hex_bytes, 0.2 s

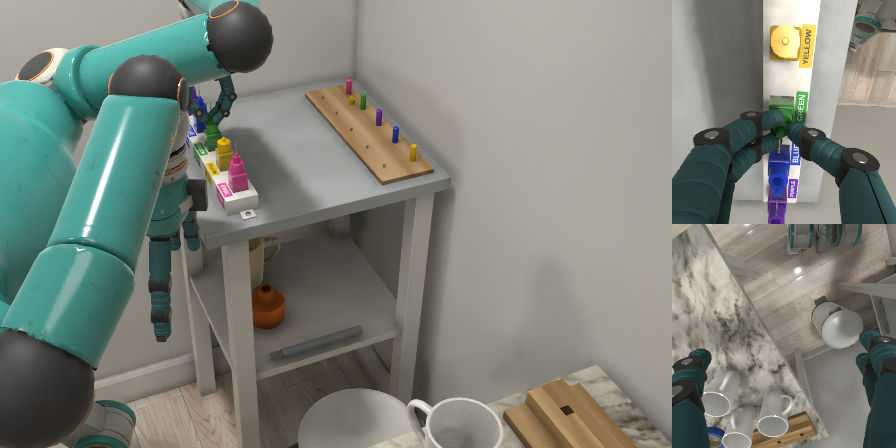R -170 606 691, 0 100 0, 0 0 100, 126, tips 0 -75 146, 12 74 147, -12 74 147. L -216 746 1309, 0 100 -1, -91 0 -41, 2, tips 0 11 145, 12 -8 146, -12 -9 146. Base. Camera 847, 1 60 80, 100 -2 0

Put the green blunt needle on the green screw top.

800800800800800800000800800800800800800800800800800800800800800800E6D80085180B8007B18018007BD801800800800
